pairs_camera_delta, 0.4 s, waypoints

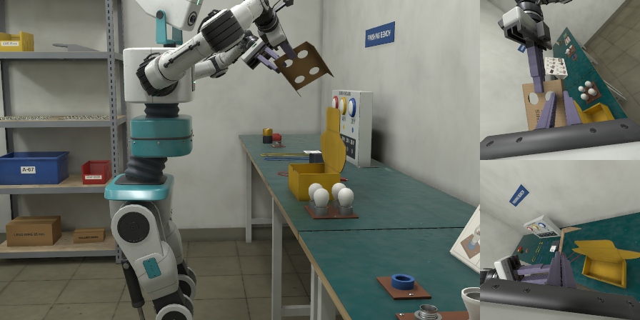R 169 -347 1708, 48 39 79, 26 80 -55, 1. L 133 -315 1749, 45 52 -73, -70 71 7, 19. Base. Camera 393, 0 -99 -15

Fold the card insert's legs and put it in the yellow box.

R: position x=-3 y=-2 z=+4 rotation rx=+1.0 ry=-0.6 rz=+0.9 grip=+21 | L: position x=+2 y=+2 z=-1 rotation rx=+0.1 ry=+0.0 rz=-0.1 grip=-3 | base forward=+0 left=+0 turn_left=+0.0
